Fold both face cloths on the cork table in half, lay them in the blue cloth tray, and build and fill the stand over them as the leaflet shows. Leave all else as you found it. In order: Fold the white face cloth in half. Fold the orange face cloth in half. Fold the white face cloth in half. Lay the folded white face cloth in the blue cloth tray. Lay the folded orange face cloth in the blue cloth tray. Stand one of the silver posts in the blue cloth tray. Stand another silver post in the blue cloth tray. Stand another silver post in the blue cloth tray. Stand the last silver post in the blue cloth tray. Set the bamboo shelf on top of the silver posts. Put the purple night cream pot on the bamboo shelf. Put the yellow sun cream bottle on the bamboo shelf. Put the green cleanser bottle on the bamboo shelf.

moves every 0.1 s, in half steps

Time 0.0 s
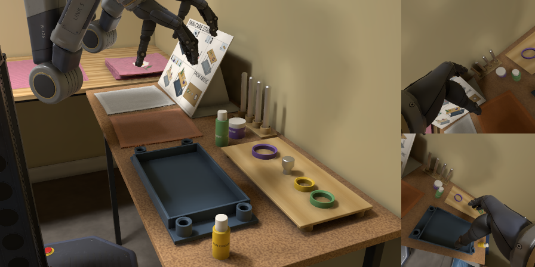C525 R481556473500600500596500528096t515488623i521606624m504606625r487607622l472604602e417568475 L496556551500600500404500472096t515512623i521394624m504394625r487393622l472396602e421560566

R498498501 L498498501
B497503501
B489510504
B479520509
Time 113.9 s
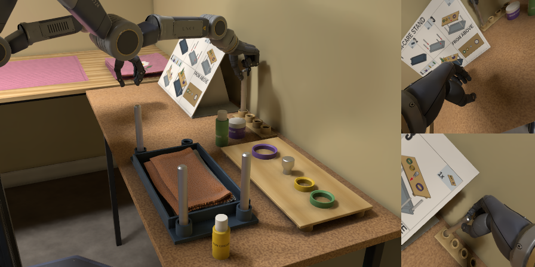C525 R536592568519597517572474564006t515530624i516559625m507544571r490540563l479539557e452546488 L440603583500600499406500465034t515478625i521429625m504428625r487428622l472426609e355562529

R484440482m500500497r500500497
R467448454500498500500m500500497r500500497l500500498
R451462431498494501500
R444470419498492501500m500500497r500501497l500501498
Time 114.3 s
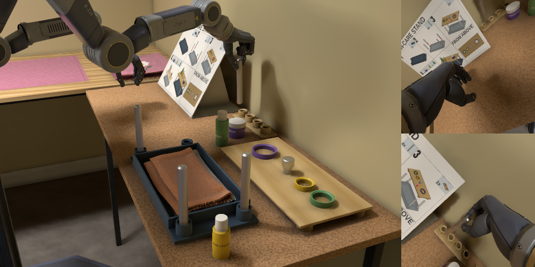C525 R531581562519597517571474565006t515530624i516558625m507544567r490540559l479539554e446554482 L440603583500600499406500465034t515478625i521429625m504428625r487428622l472426609e355562529

R442472416498494501500
R442476413497494502500t502515496m500500497l500501499
R443478415497494502500
R442484416498494504500m500501498r499501499l500501499
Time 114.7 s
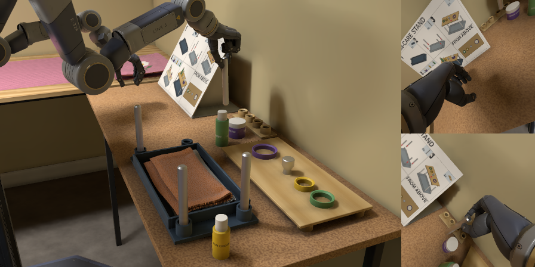C525 R517575542518597517568476569006t515530624i516558625m507544564r491541557l479540552e436562470 L440603583500600499406500465034t515478625i521429625m504428625r487428622l472426609e355562529

R441494414499492503500
R441506414498492501500
R441514414497494502500r500502499l500501499
R441516414497494502500
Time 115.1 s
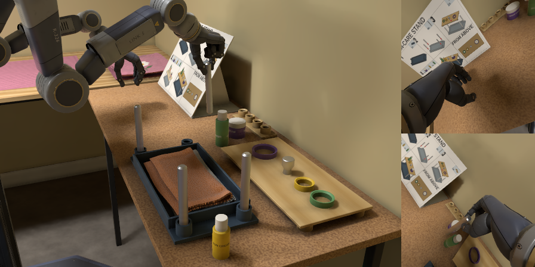C525 R504575524516597516564477573006t515531624i516558625m507545563r490542556l478541551e425567456 L440603583500600499406500465034t515478625i521429625m504428625r487428622l472426609e355562529

R443518415499494503500
R447520420499494503500
R453520430498494501500
R466524453
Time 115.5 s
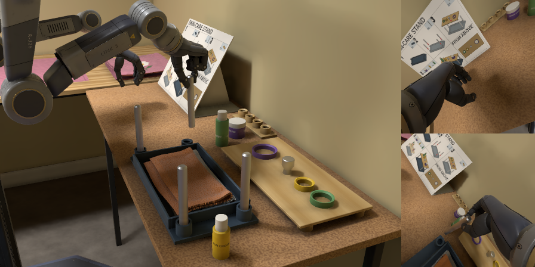C525 R494579509515598516562478576006t515531624i516558625m507545563r490543556l478542551e411568443 L440603583500600499406500465034t515478625i521429625m504428625r487428622l472426609e355562529

R483526475498498501500
R494518490
hold
hold
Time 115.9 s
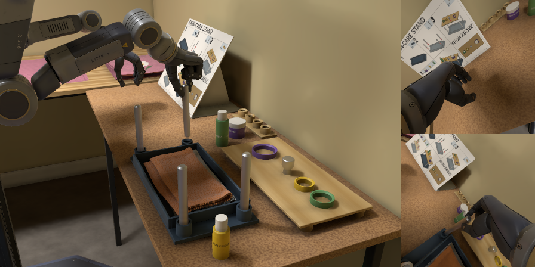C525 R491583504514598516560479577006t515531624i516559625m507545563r490543556l478542551e407567440 L440603583500600500406500465034t515478625i521429625m504428625r487428622l472426609e355562530

hold
R497498499
hold
hold
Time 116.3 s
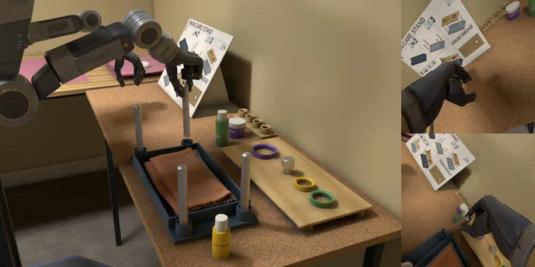C525 R491583504514598516561479577006t515531624i516559625m507545563r490543556l478542551e407567440 L440603583500600500406500465034t515478625i521429625m504428625r487428622l472426609e355562529

R497498502
hold
hold
hold
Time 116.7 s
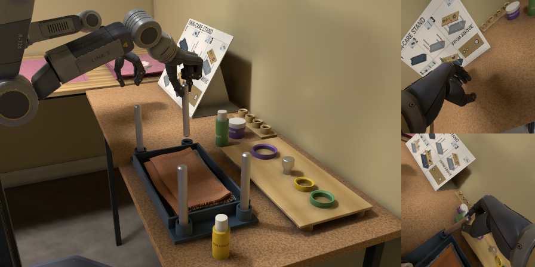C525 R490583504514598515561479577006t515531624i516559625m507545563r490543556l478542551e407567440 L440603583500600500406500465034t515478625i521429625m504428625r487428622l472426609e355562530

R500504500499500503500
R504512502497500507500
R504520502
R500524500
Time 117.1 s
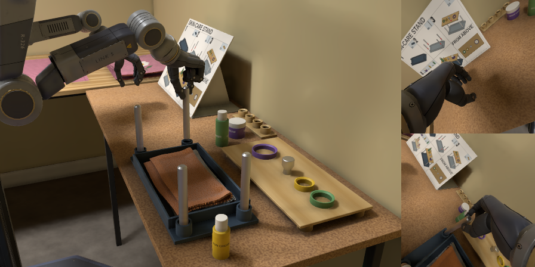C525 R491586505511598514561482577006t515531624i516559625m507545563r490543556l478542551e408567441 L440603583500600500406500465034t515478625i521429625m504428625r487428622l472426609e355562529

R496524498
R496524498
R497524499
R497522499
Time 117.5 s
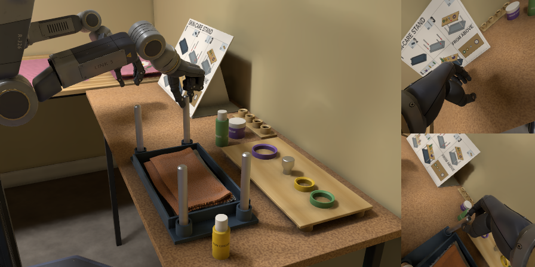C525 R491592504511598514561482577006t515531624i516559625m507545563r490543556l478542551e407567440 L440603583500600500406500465034t515478625i521429625m504428625r487428622l472426609e355562529

R497514499
hold
hold
Rt501511497i502491497
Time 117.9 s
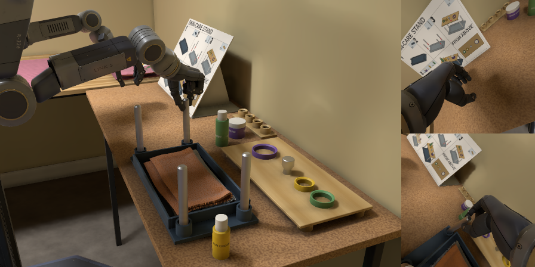C525 R491593505511598514561482577006t515531624i516559625m507545563r490543556l478542551e406567439 L440603583500600500406500465034t515478625i521429625m504428625r487428622l472426609e355562530

R499496498t500504499i500497499
R500494500t500499500i500501500
R500486500t500498500i499502500
R497462499t500497500i500503500
